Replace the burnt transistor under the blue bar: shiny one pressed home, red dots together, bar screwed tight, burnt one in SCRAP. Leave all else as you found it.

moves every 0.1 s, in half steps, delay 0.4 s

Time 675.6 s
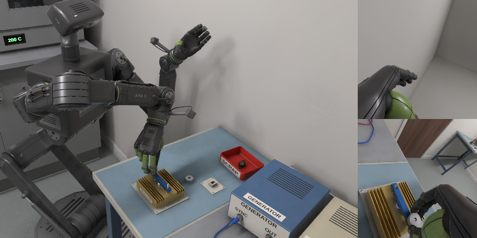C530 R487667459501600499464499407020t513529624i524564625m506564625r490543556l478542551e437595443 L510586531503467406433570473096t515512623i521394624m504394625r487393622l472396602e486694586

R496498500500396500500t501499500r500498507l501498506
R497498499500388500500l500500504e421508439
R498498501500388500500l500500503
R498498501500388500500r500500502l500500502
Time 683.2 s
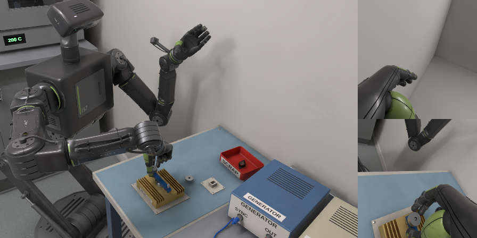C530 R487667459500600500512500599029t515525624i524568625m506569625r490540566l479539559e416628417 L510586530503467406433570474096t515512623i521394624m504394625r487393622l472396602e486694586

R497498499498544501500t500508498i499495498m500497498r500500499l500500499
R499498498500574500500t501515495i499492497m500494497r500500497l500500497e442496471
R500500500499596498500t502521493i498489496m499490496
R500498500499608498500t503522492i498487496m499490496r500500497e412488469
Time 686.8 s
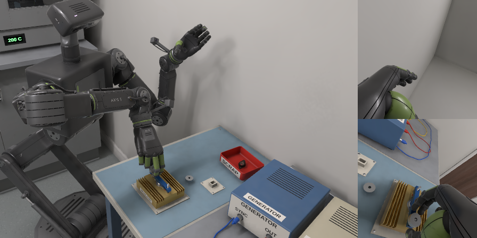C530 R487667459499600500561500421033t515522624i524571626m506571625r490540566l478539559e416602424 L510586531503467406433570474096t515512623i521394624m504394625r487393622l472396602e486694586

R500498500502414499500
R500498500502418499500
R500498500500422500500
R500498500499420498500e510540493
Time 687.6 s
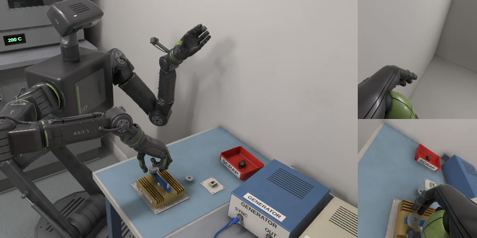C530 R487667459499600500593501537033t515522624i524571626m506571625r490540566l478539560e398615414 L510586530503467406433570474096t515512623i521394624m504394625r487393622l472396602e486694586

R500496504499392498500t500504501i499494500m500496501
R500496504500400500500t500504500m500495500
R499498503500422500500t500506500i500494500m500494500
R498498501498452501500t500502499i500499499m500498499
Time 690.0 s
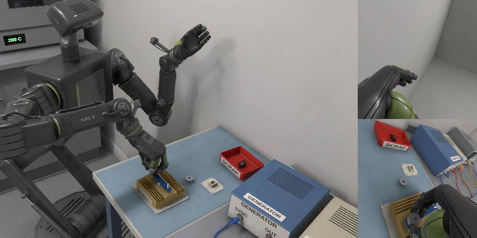C530 R487667459500600500594500465017t515530624i524563625m506563625r490541556l478541551e406612416 L510586530503467406433570474096t515512623i521394624m504394625r487393622l472396602e486694586

R499498503499574503500t501507498i499496499m500497499r500500499e549460556
R499496503500546500500t500499500i500501500m501501500r501499500e526464541
R498496501502514499500t501497500i500503500m501503500
R498498501503486501500t501495500i500505500m500504500
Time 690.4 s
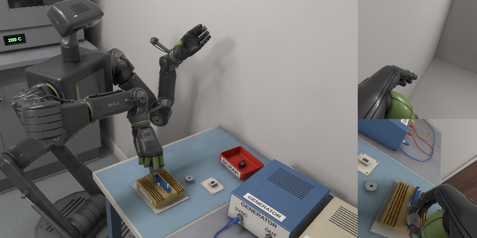C530 R487667459501600500540500408018t515530624i524563625m506563625r490543556l478542551e424605427 L510586530503467406433570473096t515512623i521394624m504394625r487393622l472396602e486694586

R498498501501454502500t501494500i500506500m500505500r500499504l500499501e471498479
R498498501500424500500m500505500l501497503
R497498499500402500500r499499503l501498506
R497498499500392500500r499499505l500499504
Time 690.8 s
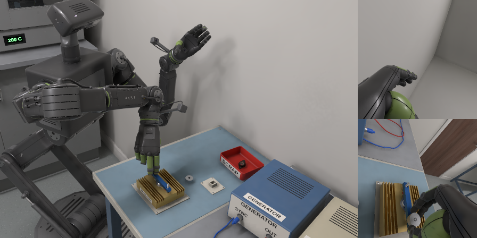C530 R487667459500600500505500400021t514529624i524565625m507565625r491542556l478542551e431599435 L510586531503467406433570473096t515512623i521394624m504394625r487393622l472396602e486694586

R497498499501390497500l500500502
R497498499501392497500t500500501m500500501r500500504l500500502
R499498498499398498500r500500502e424542463
R500498500500408500500r500500502
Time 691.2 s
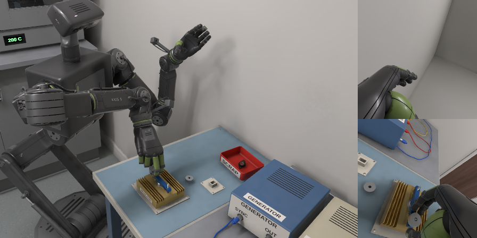C530 R487667459499600500553501415032t515523624i524570625m507570625r491541560l479539554e421600427 L510586531503467406433570473096t515512623i521394624m504394625r487393622l472396602e486694586

R501498502502416499500l500500502
R498498501502418499500
R500498500500422500500r500500501
R500498500500420500500l501500501e512544492
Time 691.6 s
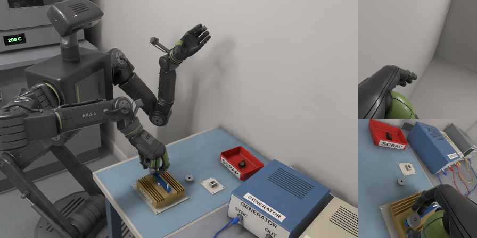C530 R487667459500600499597500478033t515523624i524571625m507571625r490540564l478539557e403609416 L510586530503467406433570474096t515512623i521394624m504394625r487393622l472396602e486694586

R500498500500414500500e530564493
R497500499500408500500e545568499
R498500501500400500500
R499498503499392498500t500503500i500498500m500497500
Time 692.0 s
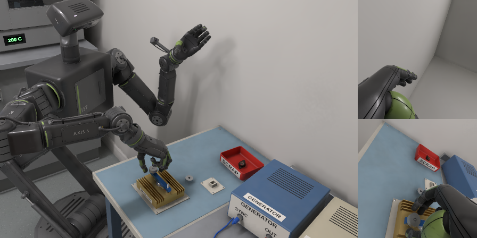C530 R487667459499600500593501537033t515523625i524571625m507571626r490540566l478539559e398616414 L510586530503467406433570474096t515512623i521394624m504394625r487393622l472396602e486694586

R500496504499392498500t500506500i500496500m500494500
R500498504500400500500i500496500
R499498503500424500500t500505500i500495500m500495500e564498532
R498498501500452500500t500503500i500495500
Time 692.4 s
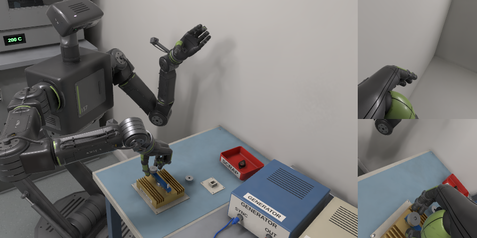C530 R487667459499600500541500591033t515523625i524571625m507571626r490540566l479539560e412629415 L510586530503467406433570474096t515512623i521394624m504394625r487393622l472396602e486694586

R498496501497476499500t500505499i499499500m500497499r500500499
Rt501515495i499495498m499493496r500500497l500500498
R498498501498498501500t502523492i498491497m499489495
Rt501519493i499492497m499491496r500500497l501500497
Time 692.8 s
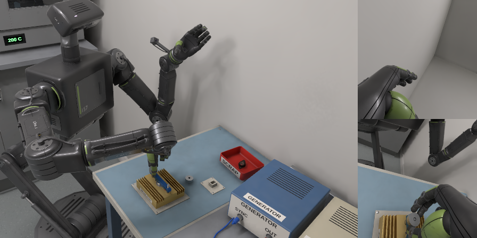C530 R487667459500600501482499598022t515528625i524566625m507565626r490540566l479539560e424630420 L510586530503467406433570473096t515512623i521394624m504394625r487393622l472396602e486694585

R496496502500500500500t501519493i499492497r500500497l501500497
R496496502500508500500t500513495i499494498m500494497r500500497
R496498502500520500500t500515495m500493497r500500497l500500498
R498498501499546498500t500518494i499492498m500491497r500500497l500500498
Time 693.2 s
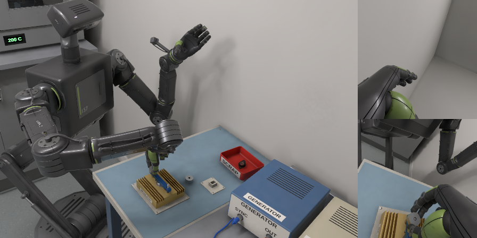C530 R487667459500600500471500596018t516531624i523565625m506563625r490540564l479539558e426629422 L510586530503467406433570474096t515512623i521394624m504394625r487393622l472396602e487694585

R498496501499574498500t501517495i499493498m500492497l500500498e439496469
R498496501500596500500r500501497l500501498
R498498501500608500500l500501498
R498498501501606497500e418482477
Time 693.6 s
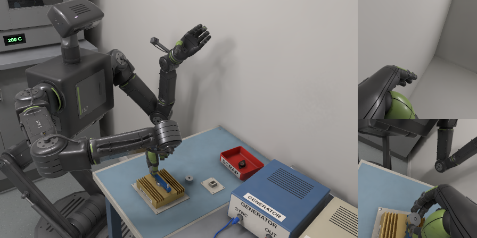C530 R487667459499600500482500598018t515531624i523564624m506563625r490540560l479539555e422630419 L510586530503467406433570474096t515512623i521394624m504394625r487393622l472396602e487694585

R499496503501596497500t502518494i499492498m500491496r500501499l500501499e434468487
R501496502502592499500t503519494m500490496l500501499
R501496502502588499500t502516495i499493498m500492497r499501499
R501496502500584500500t502518494m500491497r499501499
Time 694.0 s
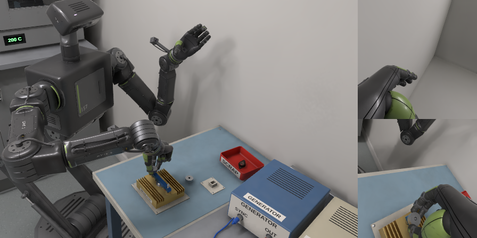C530 R487667459499600500551501586018t514531624i523564625m506563625r490541557l479540552e405627413 L510586530503467406433570474096t515512623i521394624m504394625r487393622l472396602e486694586

R501496502500584500500t502520493i498492497m500491496e506464508
R501496502500588500500t502522492i498491497m500490495r500502499
R501496502500590500500t502521493m500490496
R501498502500598500500t503521492e562462524
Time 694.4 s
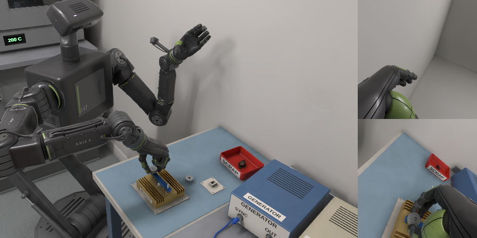C530 R487667459500600500590500544018t515531624i524564625m506563625r490541557l478541551e398623412 L510586530503467406433570474096t515512623i521394624m504394625r487393622l472396602e486694586

R501496502500608500500t503522492
R501496502498614501500
R501496502498614501500e601470556
R501496502500608500500t503521493i499492498e587468559
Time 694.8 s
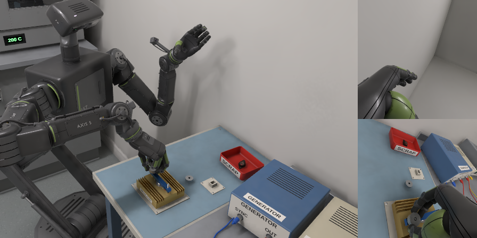C530 R487667459500600500596500474018t514531624i523564624m506563625r490543556l478542551e406614416 L510586530503467406433570474096t515512623i521394624m504394625r487393622l472396602e486694586

R500496500501598502500t503516495i499494498m499492497e569456563
R498496501499572503500t501506499i500498500m500497499e546454555
R498496501498544501500t500499500i500501500m500501500e525462539
R498496501500512500500t500497500i500503500m501503500
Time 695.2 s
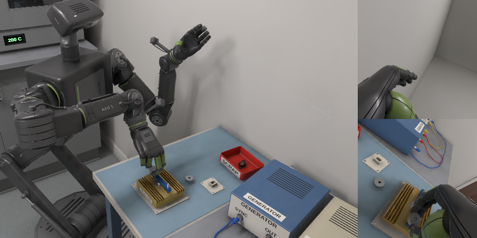C530 R487667459501600500547500412017t514531624i523564624m507563625r490543556l478542551e425607426 L510586530503467406433570473096t515512623i521394624m504394625r487393622l472396602e486694586

R498498501501482502500t501496500i500505500m500505500
R497498499501450502500t502494500i500507500m500506500r500499502l500499503e467496476
R497498499500422500500i500504501r500498506
R497498499500402500500r500498504l501498506
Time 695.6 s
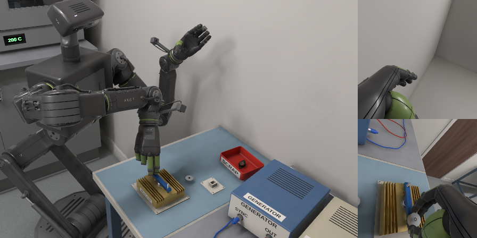C530 R487667459501600500504500400020t513529624i524565625m506565625r490543556l478542551e431600434 L510586531503467406433570473096t515512623i521394624m504394625r487393622l472396602e486694586

R497498499500392500500r500498507
R497498499500390500500l500500503
R497498499502392499500r500499505l500500502
R498498501502400499500m500499500r500500502l500500502
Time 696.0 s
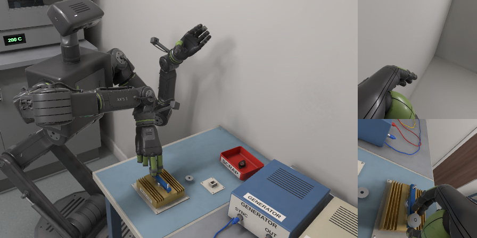C530 R487667459500600500537500407032t515524624i523571625m507571625r490542558l478541553e425600430 L510586531503467406433570473096t515512623i521394624m504394625r487393622l472396602e486694586

R500498500501410497500
R500498500501416497500e461526486
R500498500500418500500
R500498500500418500500
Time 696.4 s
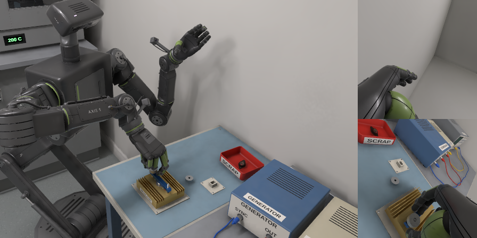C530 R487667459499600500592501462033t515523624i523571626m506571625r490540565l478540558e406608418 L510586530503467406433570474096t515512623i521394624m504394625r487393622l472396602e486694586

R500498500500416500500t500509500i500494500m500495500e513552491
R500498500500412500500
R498500501500418500500t500504500i500494500m500494500
R499498503501440497500t500499500i500495500m500494500
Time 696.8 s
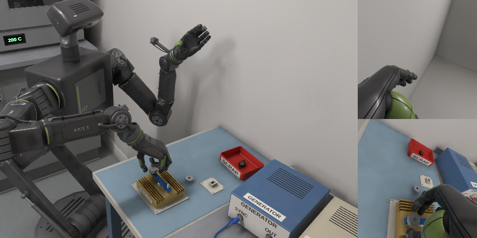C530 R487667459499600500597501525033t515523624i523571626m506570625r490540566l478539559e398615414 L510586530503467406433570474096t515512623i521394624m504394625r487393622l472396602e486694586

R497498504499464498500t501507498i500495498m500497498
Rt502518494i499490496m499493496r500500497l501500498
R496498502500496500500t503528490i498486495m499489495
Rr500500497l501500497
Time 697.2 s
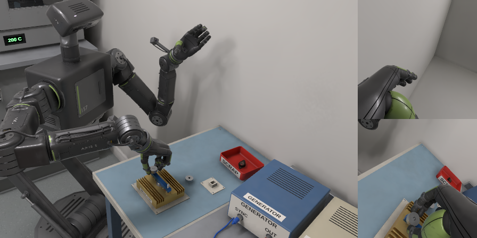C530 R487667459500600500561500580022t515528624i524566626m506565626r490540566l478539559e405624413 L510586530503467406433570474096t515512623i521394624m504394625r487393622l472396602e486694586

Ri498486496m500490496r500500497
R499496503500506500500t504533485i497481493m500485493r500500497l501500498
R498496501498524501500r500500497l500500498
R496496502498544501500t504532486r500500497l500500498
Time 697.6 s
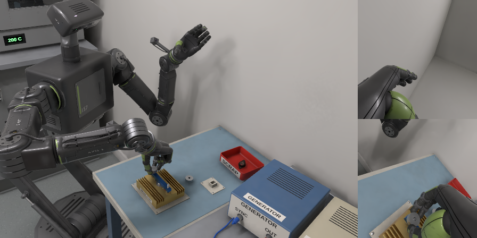C530 R487667459500600500552500586017t515531624i524564625m506562624r490540563l479539557e406625414 L510586530503467406433570474096t515512623i521394624m504394625r487393622l472396602e486694586

R496496502500560500500t505530488i497482494m499486494l500500498
R497496504500570500500t505527489i497484494m499487494r500501497l500501498
R497496504500574500500t505525491i497486496m499489496l500501498
R499496503499574498500t505522492i496488496m500491496
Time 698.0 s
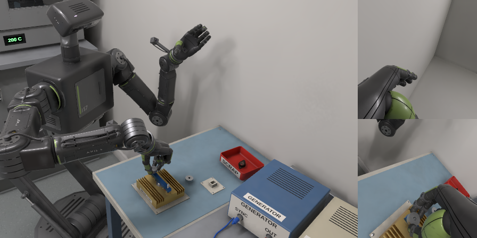C530 R487667459500600500558500581016t514532624i525564625m506562624r490540561l479540555e405625413 L510586530503467406433570474096t515512623i521394624m504394625r487393622l472396602e486694586

R499496503499574498500t505519494m500491497r499501499l500501499
R499496503500574500500t505517495i497489497m501492497l500501499e515476508
R499496503500576500500m500493497r500502499
R499496503500570500500
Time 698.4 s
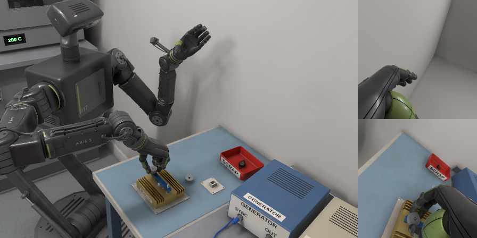C530 R487667459499600500592500539016t513532624i525563626m505562625r490541557l479540552e398620413 L510586530503467406433570474096t515512623i521394624m504394625r487393622l472396602e486694586

R499496503500558500500t503517495r500502499e537476515
R499496503500548500500i498490497m500494498
R499496503500544500500
R499498503500542500500
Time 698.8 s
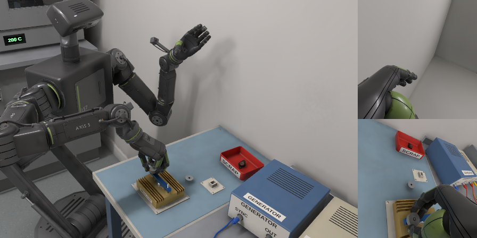C530 R487667459500600500600500492018t515530624i524564626m506562625r490541556l478542551e401617414 L510586530503467406433570474096t515512623i521394624m504394625r487393622l472396602e486694586

R501498502500542500500t504517495
R501496502500542500500
R501496502500542500500t506516495i499491497m500495498e538480521
R499496503500536500500
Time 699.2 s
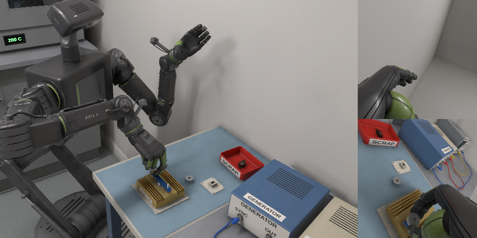C530 R487667459500600500589500455018t514530624i523564626m506562625r490543556l478542551e408613417 L510586530503467406433570474096t515512623i521394624m504394625r487393622l472396602e486694586

R498496501498526501500
R500498500500516500500
R500496500500514500500t507517495i498491497m500494498
R501496502501512502500t508519494i498491497
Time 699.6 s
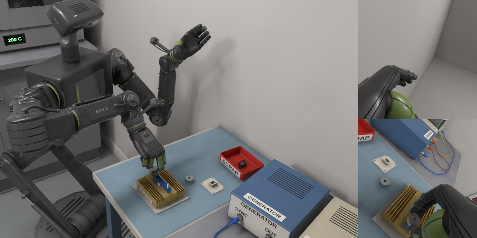C530 R487667459500600500569500428018t512530624i524563626m506562625r490543556l478542551e417609421 L510586530503467406433570474096t515512623i521394624m504394625r487393622l472396602e486694586

R501496502501512502500i498490497
R498496501500510500500m500494497
R501496502500506500500
hold
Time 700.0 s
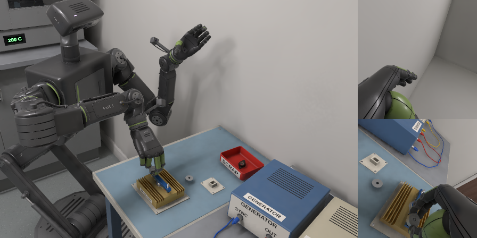C530 R487667459500600500559500419017t512530624i524563626m506562625r490543556l478542551e420609423 L510586530503467406433570474096t515512623i521394624m504394625r487393622l472396602e486694586

hold
R501498502500516500500
R501498502500532500500
R501498502500536500500t509520494e527490522
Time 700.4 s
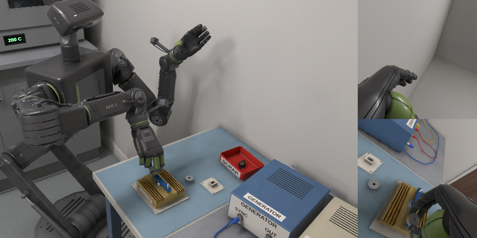C530 R487667459500600500554500416017t513530624i524563626m506562625r490543556l478542551e421608424 L510586530503467406433570474096t515512623i521394624m504394625r487393622l472396602e486694586

R501498502500534500500e524482524
R501496502500524500500
hold
hold
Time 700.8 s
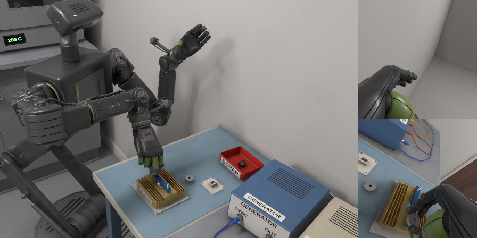C530 R487667459500600500545500410017t513530624i524563626m506562625r490543556l478542551e424608425 L510586530503467406433570474096t515512623i521394624m504394625r487393622l472396602e486694586

R498498501500500500500t511519494m500494498
hold
hold
hold
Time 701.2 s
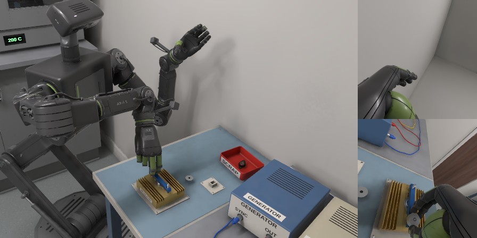C530 R487667459500600499529500404017t512530624i524563626m506562625r490543556l478542551e428606429 L510586530503467406433570474096t515512623i521394624m504394625r487393622l472396602e486694586

R498498501500500500500
hold
hold
hold
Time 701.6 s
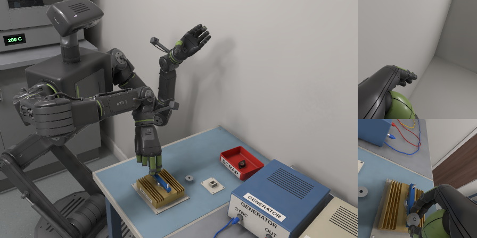C530 R486667459500600499529499404017t513530624i524563626m506562625r490543556l478542551e428606428 L510586530503467406433570474096t515512623i521394624m504394625r487393622l472396602e486694586

Rt510518494
Rt505509498i499495499m500497499
R503498501502502499500t500499500i500501500m500501500
Rt500497500i500502500m500503500
Rt501496500i500504500m500504500
Rt502492500i500510500m500509500r500498502l500499502
Rt502492500i500508500m500509500r500499504l500499503
Rt501495500i500505499m500505500r500498507l501497504
